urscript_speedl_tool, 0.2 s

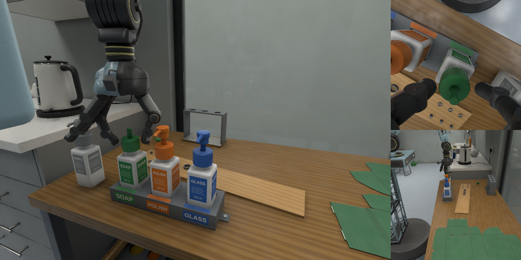R -163 169 449, 0 100 0, -100 0 -4, 54, tips 0 -40 176, 30 123 158, 0 37 178, -30 125 157. Base. Camera 339, 0 32 95, 100 0 0

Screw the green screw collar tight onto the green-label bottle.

speedl(in_tool([0.003, 0.002, -0.006, 0.01, -0.03, -1.82]), a=5)
rq_move(164)
set_thumb([0.000, 0.000, 0.000])
set_index([0.000, 0.000, 0.000])
set_middle([0.000, 0.000, 0.000])
set_ring([0.000, 0.000, 0.000])
set_base([0.000, 0.000, 0.00])
